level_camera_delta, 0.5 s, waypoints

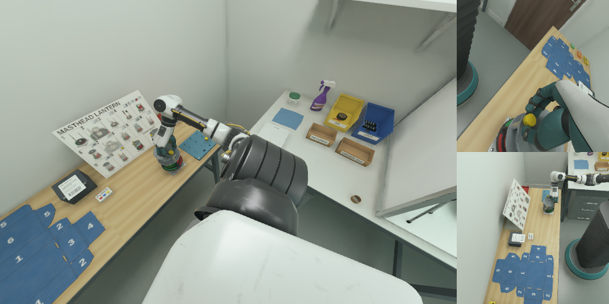R -272 580 421, 0 100 0, -54 0 -84, 23, tips 15 28 124, 24 66 125, 6 65 125, -9 40 65, -22 39 60. Base. Head -69 54. Camera 1553, 0 81 59, 100 0 0

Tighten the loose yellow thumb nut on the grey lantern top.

R501501499501557499477t502521493i499489497m500489496r500500499l501500498 B500500500 E500500
